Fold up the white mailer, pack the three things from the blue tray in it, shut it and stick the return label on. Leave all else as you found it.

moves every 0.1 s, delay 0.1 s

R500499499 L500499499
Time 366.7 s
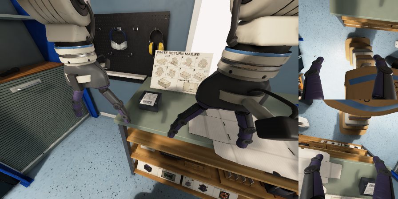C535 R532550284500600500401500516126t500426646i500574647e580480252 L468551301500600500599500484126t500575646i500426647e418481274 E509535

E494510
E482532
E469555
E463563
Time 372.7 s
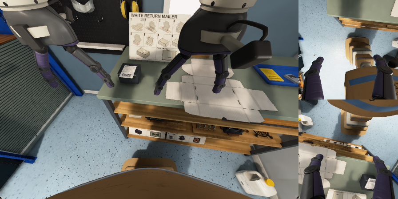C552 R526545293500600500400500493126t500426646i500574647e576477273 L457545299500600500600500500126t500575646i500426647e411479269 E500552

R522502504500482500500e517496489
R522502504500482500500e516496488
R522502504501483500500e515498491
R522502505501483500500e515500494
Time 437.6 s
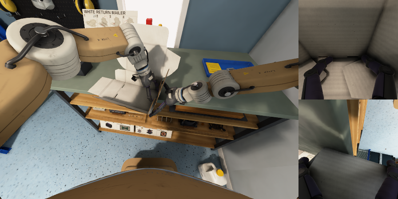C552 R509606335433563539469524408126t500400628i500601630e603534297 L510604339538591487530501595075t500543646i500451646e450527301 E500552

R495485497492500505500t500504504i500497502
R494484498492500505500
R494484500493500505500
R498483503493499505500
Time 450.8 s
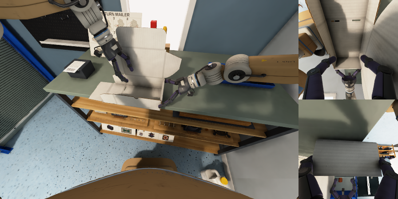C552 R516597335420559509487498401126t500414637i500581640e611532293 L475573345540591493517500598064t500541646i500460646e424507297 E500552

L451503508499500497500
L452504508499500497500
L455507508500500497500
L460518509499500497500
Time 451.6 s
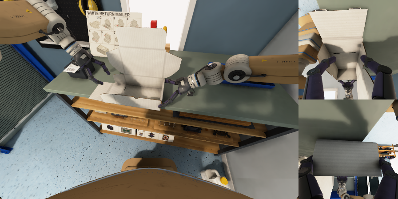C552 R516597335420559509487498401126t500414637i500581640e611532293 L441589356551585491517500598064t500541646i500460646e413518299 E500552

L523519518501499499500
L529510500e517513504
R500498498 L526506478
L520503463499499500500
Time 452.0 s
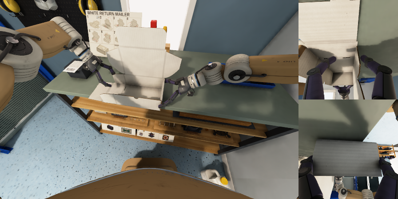C552 R516597335420559509487498401126t500414637i500581640e611531292 L449597359553584491517500599064t500541646i500460646e422530303 E500552

L515498458499501501500
L522497463e462502489
L531497473500501500500e483503495
L538497486t500498499
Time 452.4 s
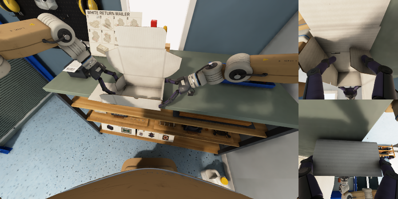C552 R516596335420559508488498401126t500414637i500581640e612531292 L458596345552585491517500599065t500542646i500460646e405527299 E500552

Rt500521509i500459509 L539497499t500497499
L532499508
L524498513
L513498508501500499500t500501500
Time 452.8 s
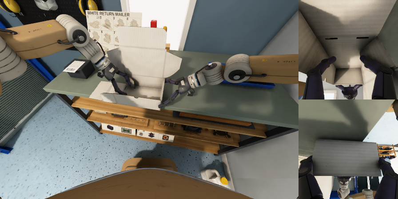C552 R516597335420559509487498401126t500413637i500581640e611532292 L472597346552585490517501599062t500539645i500460646e412528301 E500552

L502499500
Ri500462508 L486499489
L472499482t500502500
L460500486499498501500t500502501
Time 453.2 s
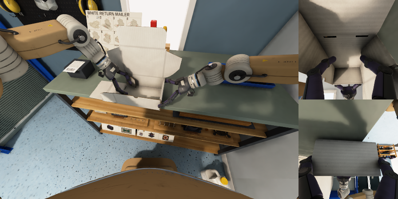C552 R516597335420559510486498401126t500412636i500580641e611532292 L471596345552585492517499599062t500539645i500460646e412529301 E500552

L455500495498496502500
R500499499500499500500 L462499502496491504500
L472498505495486506500i500499500
L477499505495484507500
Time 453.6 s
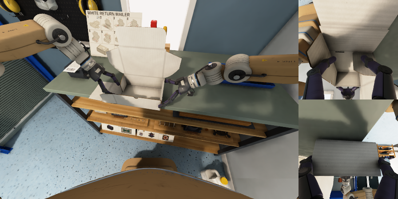C552 R516597335420559509488498401126t500412636i500580641e612532293 L454597345550587494506504600064t500541646i500461646e401528297 E500552

L479499505495484507500e502492500
L479499506495484507500e506491501
L479498506495484507500e508492502
L480499506495484507500e509491502
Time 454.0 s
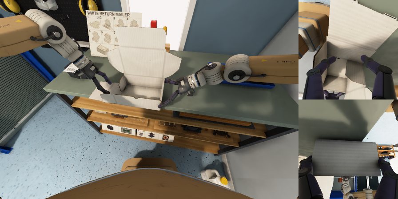C552 R516597335420559509488498401126t500412636i500580641e611532293 L444597348542591498481511598064t500541646i500460646e400525296 E500552

L480498504496484507500e508492501
L480499494496486507500e496494497
L482500481497489506500e482496490
L489501465e469500482
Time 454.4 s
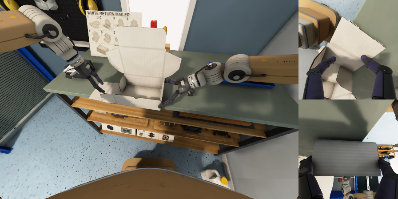C552 R516597335420559509488498401126t500412636i500580641e611532292 L435598348533595500459514590064t500541646i500460646e399522295 E500552

L500501457500500501500
R500498499 L517500474500502500500
L531499499499500500500
L534500519497495500500
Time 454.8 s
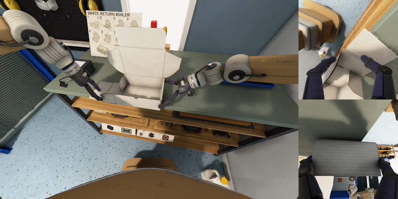C552 R516597335420559509488498401126t500412636i500580641e612532293 L438598337531595501457513589064t500541646i500460646e389522289 E500552

L529500529496490499500
R500498498500500500500 L529500522496486499500
L533500509496483500500i500501500
Rt500524510i500463508 L534499493496483500500
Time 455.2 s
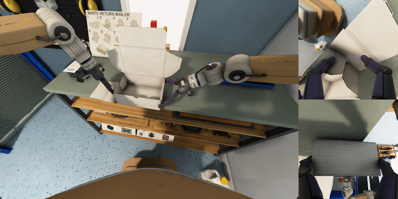C552 R516597335420559510487498401126t500412636i500580641e611532292 L451599346531595499443519580065t500541646i500460646e403523297 E500552

L533500480495484500500
L524500475496489500500e498501500
L515499474498493500500i500498501e494496497
L507498483
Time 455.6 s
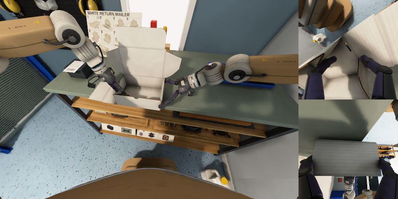C552 R516597335420559509488498401126t500413637i500581640e611531292 L463599338531595500428523565063t500541646i500462646e406525299 E500552

L500499495i500497501
L492500512500503499500i500497500
Ri500460509 L483499525502506500500
L472497526505511501500
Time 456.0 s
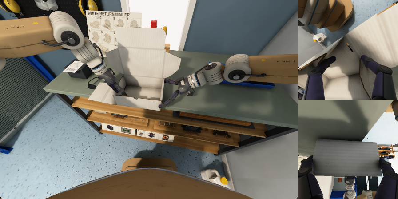C552 R516597335420559508488498401126t500414637i500582640e611532293 L462599340531595499429524566065t500541646i500460647e405524298 E500552

R500499499 L464495519507514503500i500499499
R500499498500501500500 L464492508509511507500i500500499
L471490498511507509500i500501500
R500498499 L484493496507504507500i500501500
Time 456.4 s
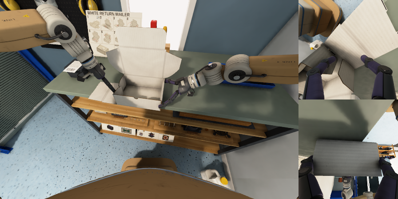C552 R516597335420559509487498401126t500414637i500582640e611532292 L448597347525597505440511579065t500541646i500459646e404521297 E500552

L495497498
L500499499
hold
hold
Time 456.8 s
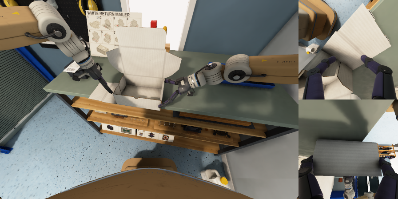C552 R516597335420559509487498401126t500414637i500582640e611532293 L445596346521597509441506581065t500541646i500460647e401519295 E500552

L489494496506502505500
Rt500521508i500459509 L478490493511504510500
L475489491512504512500
L478491492510504511500e490489490
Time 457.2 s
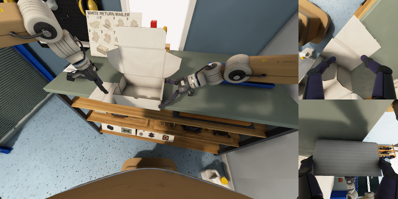C552 R516597335420559509487498401126t500414637i500581640e611532293 L439594345512598518445491583065t500541646i500460647e397517292 E500552

L487494496506503507500
hold
hold
hold
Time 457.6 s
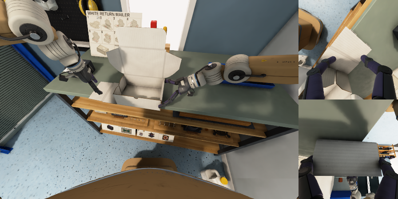C552 R516597335420559509487498401126t500414637i500581640e611532293 L434592344505597525448481583065t500541646i500460647e394514289 E500552

hold
hold
L501498499
hold
L501498499
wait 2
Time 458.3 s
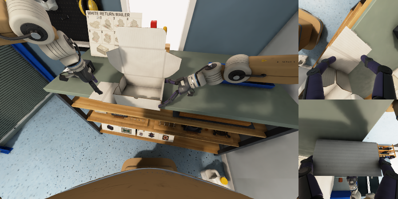C552 R516597335420559509487498401126t500414637i500581640e611532293 L434592344505597525448481583065t500541646i500460647e394514289 E500552

R500498498 L488500491505500504500
R499498498 L475503484510501509500
R499498497500499500500 L468504480512502511500e480499484
L468506479511501511500e484496485
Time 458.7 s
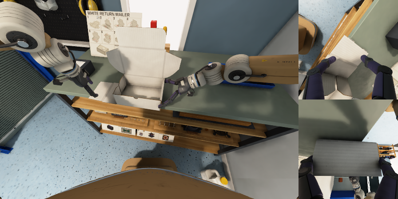C552 R516597335420559509487498401126t500414637i500581640e611532293 L427593340497594535452468581065t500541646i500460647e389514286 E500552

L477515485508501508500e491503493
R500499499 L486525493506501506500e496512502
Ri500458509 L494528502
L500523508
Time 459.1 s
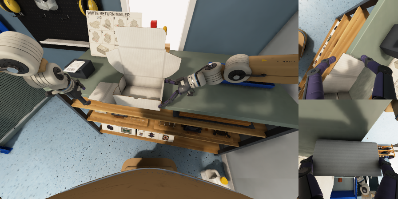C552 R516596335420559508488498401126t500414637i500581640e611532293 L418601336487588545457454578065t500541646i500460647e384515283 E500552

L503512514
L504500517
L504485511
L504472503500501500500
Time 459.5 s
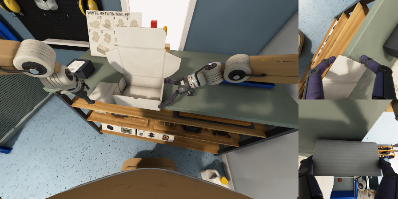C552 R516597335420559508488498401126t500414637i500581640e611532293 L419605342487588545457454578065t500541646i500460647e387519286 E500552

L508461500497503500500
L514455499495504499500
L521456498493504496500e515469496
R500499499501499500500 L527458498492504494500e519467496
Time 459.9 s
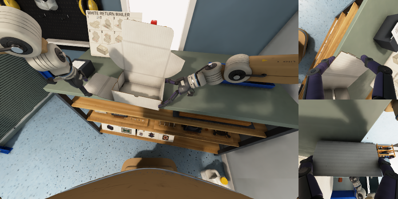C552 R516597335420559509488498401126t500413637i500581640e612532293 L423589343490591541460459582065t500541646i500460647e389511285 E500552

L528465497492503494500
L524473497493502494500t500496500
L514485498496501496500t500498500
L505494499t500499500i500501500
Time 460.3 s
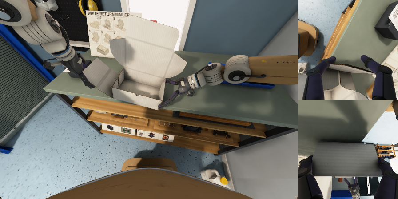C552 R516597335420559509487498401126t500412636i500580641e611532293 L433576342499595532461470587065t500541646i500459647e395501283 E500552

L501498499500500499500
hold
L502499500499500499500i500502500
L510503503495498496500
